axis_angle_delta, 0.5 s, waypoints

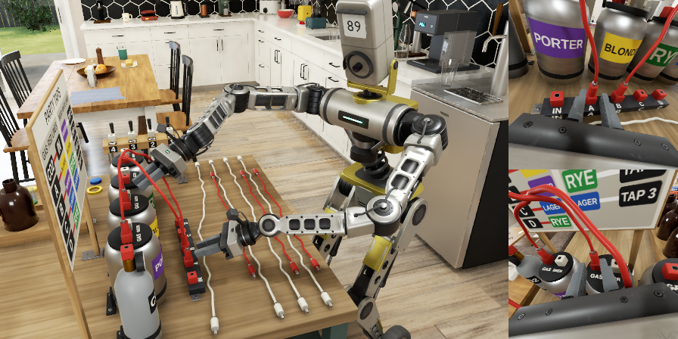R 754 -177 1022, 91 -4 -42, -4 -100 2, 25. L 664 -50 835, 73 -58 -36, -63 -78 -2, 25. Base. Camera 1104 762 1535, -55 -70 -45, -78 62 -2

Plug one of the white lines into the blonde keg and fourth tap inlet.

right position: -15.1 4.7 3.7; rotation: -0.46 0.74 0.49 21.1
left position: -5.0 3.4 2.8; rotation: 0.85 0.23 -0.48 20.8
base: 0.0 0.0 0.0
